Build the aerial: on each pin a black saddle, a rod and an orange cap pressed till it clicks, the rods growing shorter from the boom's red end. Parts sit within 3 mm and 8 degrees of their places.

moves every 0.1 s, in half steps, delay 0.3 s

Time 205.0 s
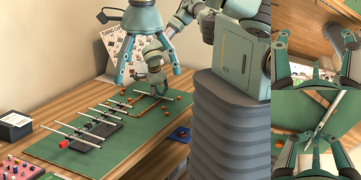C524 R532718732517595528550467580008t500484648i507506647m492506647e568613733 L506594493500600500462500592142t500582647i571459647m429459647e572559483

R503494498
R503476498
R500454496
R489428478
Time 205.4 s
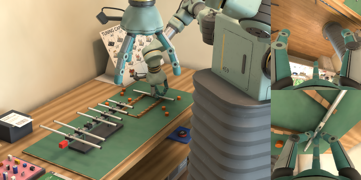C524 R532718732517595528550467580007t500485647i507506648m493506647e568613733 L506594493500600500462500592142t500582647i571459647m429459647e572559483

R474414453
R454416420
R437426393502500499500e436502495
R425440377e403518487
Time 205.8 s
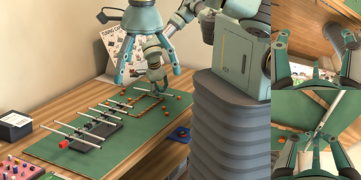C524 R531714731517595528550467580007t500485647i507506648m493506647e570611733 L506594493500600500462500592142t500582647i571459647m429459647e572559483

R420450369503500498500e384528479
R418458365
R418462362
R419466360502502499500
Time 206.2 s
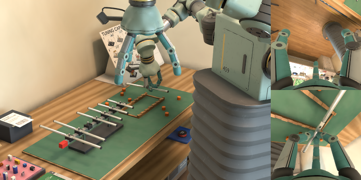C524 R522701715517594528550467580007t500485647i507506648m493506647e564609732 L506594493500600500462500592142t500582647i571459647m429459647e572559483

R419468360502502499500
R417472361503502498500
R416474359
R416478359
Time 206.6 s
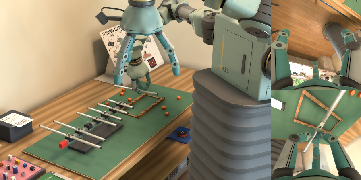C524 R509696695518594529550465580007t500485647i507506648m493506647e545613727 L506594493500600500462500592142t500582647i571459647m429459647e572559483

R416482359502500499500
R416486359e370510380
R416490359502500499500e380510372
R416492359
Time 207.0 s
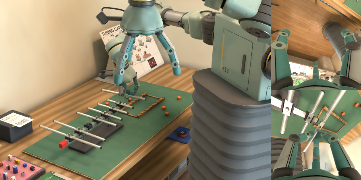C524 R496693674519593531550464579007t500485647i507506648m493506647e523618716 L506594493500600500462500592142t500582647i571459647m429459647e572559482

R416494359503502501500
R416498359503502501500
R419500360
R428502375502500499500
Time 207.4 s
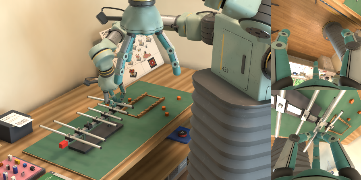C524 R483692653520593531550463578007t500485647i507506648m493506647e505619698 L506594493500600500462500592142t500582647i571459647m429459647e573558482

R440504394
R458508427
R475512455
R489512478
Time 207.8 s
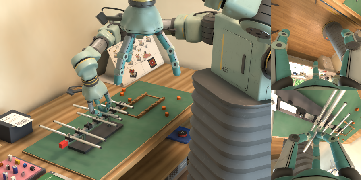C524 R470692633521592533550461577007t500485647i507506648m493506647e492621677 L506594493500600500462500592142t500582647i571459647m429459647e573558482

R496510490
hold
hold
hold
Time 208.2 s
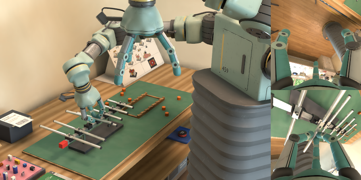C524 R466694626521592533550461577007t500485647i507506648m493506647e488622666 L506594492500600500462500592142t500582647i571459647m429459647e573558482

hold
hold
hold
hold
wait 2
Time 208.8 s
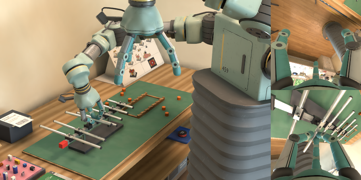C524 R465695625521592533550461577007t500485647i507506648m493506647e488623665 L506594493500600500462500592142t500582647i571459647m429459647e573558482

hold
hold
hold
hold
R504498502
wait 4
R503498501510500496500
R502500499516498495500
R502500499516498495500
hold
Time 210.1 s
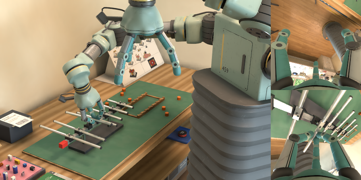C524 R465695626521592533550461577007t500485647i507506648m493506647e488623665 L506594493500600500462500592142t500582647i571459647m429459647e573558482

R502498499506498499500
hold
hold
R503496501500500500500
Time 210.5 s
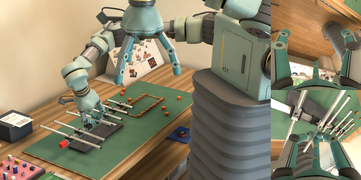C524 R466695626523589538548455575007t500485647i507506648m493506647e487622661 L506594493500600500462500592142t500582647i571459647m429459647e573558482

hold
R503498501
hold
hold
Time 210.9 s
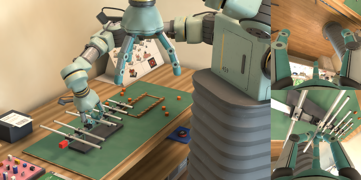C524 R465695626523589540548454575007t500485647i507506648m493506647e487622660 L506594493500600500462500592142t500582647i571459647m429459647e573558482

hold
R503502501
R502508499
R502512499
R502512499
R503512501
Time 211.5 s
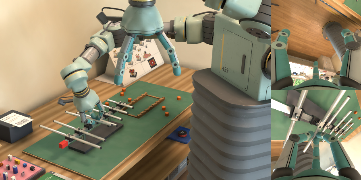C524 R465696626523589540548454575007t500485647i507506648m493506647e487622660 L506594493500600500462500592142t500582647i571459647m429459647e573558482

R503510501
R503508501
R503506501
hold
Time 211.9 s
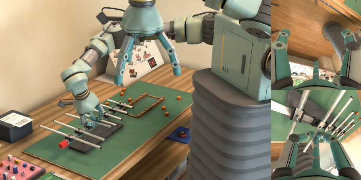C524 R465698625523589540548454575007t500485647i507506648m493506647e487623659 L506594492500600500462500592142t500582647i571459647m429459647e573558482

hold
hold
hold
R503498501
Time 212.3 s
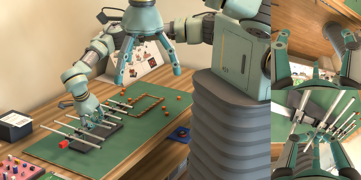C524 R465699626523589540548454575007t500485647i507506648m493506647e487624659 L506594493500600500462500592142t500582647i571459647m429459647e573558482

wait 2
R503502501
R503506501
R503510501
R503512501
R503510501
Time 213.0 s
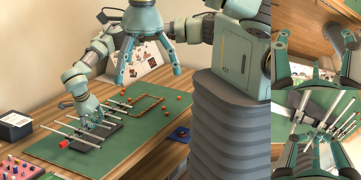C524 R465700626523589540548454575007t500485647i507506648m493506647e487625659 L506594493500600500462500592142t500582647i571459647m429459647e573558482

hold
R503502501
hold
hold
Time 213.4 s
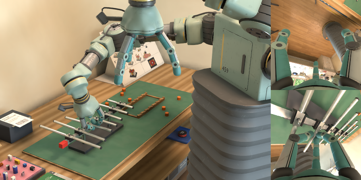C524 R465702626523589540548454575007t500485647i507506648m493506647e487626659 L506594493500600500462500592142t500582647i571459647m429459647e573558482

hold
Rt500496499i503502500m497502500
hold
hold
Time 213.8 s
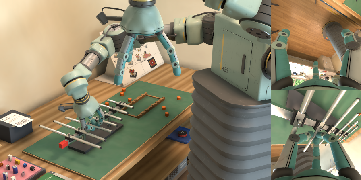C524 R465702626523589540548454575007t500485647i507506648m493506647e487626659 L506594493500600500462500592142t500582647i571459647m429459647e573558482

Rt500496499i502501500m497502500
Rt500495500i501500500m498500500
Rt500494501
Ri501499499
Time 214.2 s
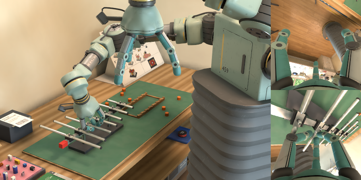C524 R465702626523589540548454575014t500481646i510508648m490508647e487626659 L506594493500600500462500592142t500582647i571459647m429459647e573558482

Rt500499500m500499500
hold
Ri501500500
hold
hold
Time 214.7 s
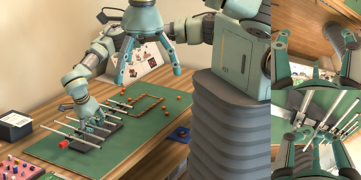C524 R465702626523589540548454575018t500476646i511507647m489507647e487626659 L506594493500600500462500592142t500582647i571459647m429459647e573558482

R503476501t500504500i507503500m494503500
R504454502
R508422516
R516408537497498499500
R528420577493494500500i501501500
R540446612486488499500
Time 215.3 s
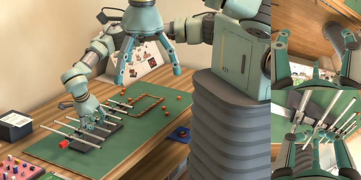C524 R465699626523589540548454575023t500479646i516509647m484509647e487625659 L506594493500600500462500592142t500582647i571459647m429459647e573558482

R549476641482484502500
R552494654478480502500
R554506657479478504500
R554514657479478504500
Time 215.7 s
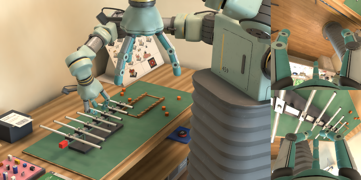C524 R469688636522590537545457578025t500479646i518510647m483510647e489617671 L506594492500600500462500592142t500582647i571459647m429459647e573558482

R554520654479478504500
R554526654479480504500
R553530653479478504500
R553534653480478505500
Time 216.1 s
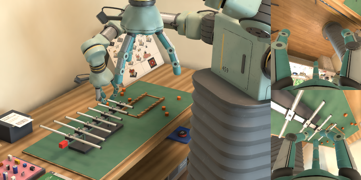C524 R476689660516594529537467587025t500480646i518510647m483510647e503615696 L506594493500600500462500592142t500582647i571459647m429459647e573558482

R553538653481478507500
R552540651481478507500
R552542651481478507500
R551544649482478509500
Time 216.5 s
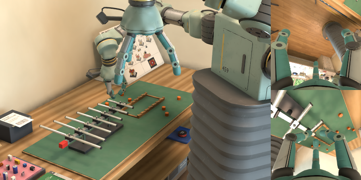C524 R483694683512597519527478594025t500480646i518510647m483510647e523616716 L506594493500600500462500592142t500582647i571459647m429459647e573558482

R551548649482478509500
R551550645482478509500
R545552627485480509500e562496521
R535552603486484508500e540502511
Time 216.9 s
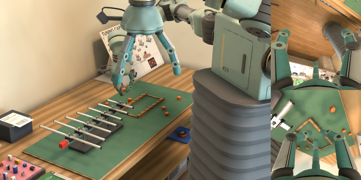C524 R490701705507599510517489598025t500480646i518510647m483510647e542614727 L506594493500600500462500592142t500582647i571459647m429459647e572559482

R525546567491488508500e519510505 Le494504506
R513538537494492506500
R507524515
R502514503
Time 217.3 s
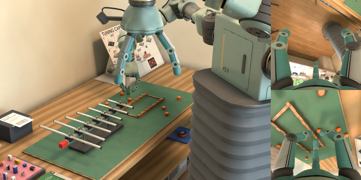C524 R497710724502600502507498600025t500480646i518510647m483510647e554612730 L506594493500600500462500592142t500582647i571459647m429459647e572559482

R502506499498498501500
hold
hold
hold
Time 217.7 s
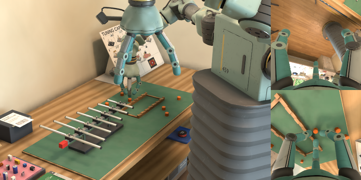C524 R497714727500600500504500600025t500480646i518510647m483510647e555613730 L506594493500600500462500592142t500582647i571459647m429459647e572559483

hold
hold
hold
R503496498
R502496496
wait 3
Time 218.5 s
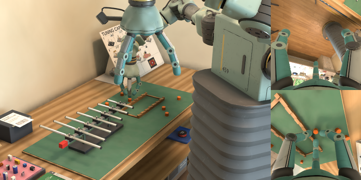C524 R497715727500600500504500600025t500480646i518510647m483510647e554614730 L506594493500600500462500592142t500582647i571459647m429459647e572559483

R503508498
R503520498
R503532498
R502536499
R502528499
hold
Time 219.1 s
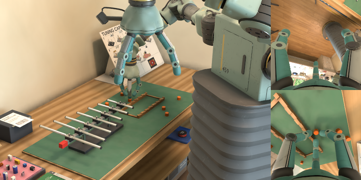C524 R497716726500600500504500600025t500480646i518510647m483510647e554614730 L506594493500600500462500592142t500582647i571459647m429459647e572559483

hold
hold
hold
Rt500504500i496498500m504498500
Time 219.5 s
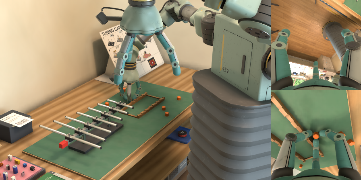C524 R497721726500600500504500600025t500480646i518510647m483510647e550615729 L506594493500600500462500592142t500582647i571459647m429459647e572559483

Rm505497500
Rt500504500i496498500
Rt500504500i495497500m505497499
Rt500504500m505497499
Rt500504500i500500499m501500499
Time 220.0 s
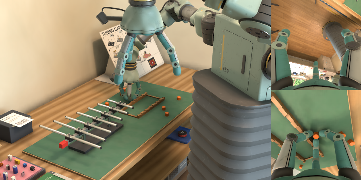C524 R497721726500600500504500600020t500482646i516509647m485509647e550615729 L506594493500600500462500592142t500582647i571459647m429459647e572559483

Rt500503498i495497497m505497497
Rt500506496i490494494m510495494
R502494499t500508495i486492492m514492492
R502476499i487493493m513493493
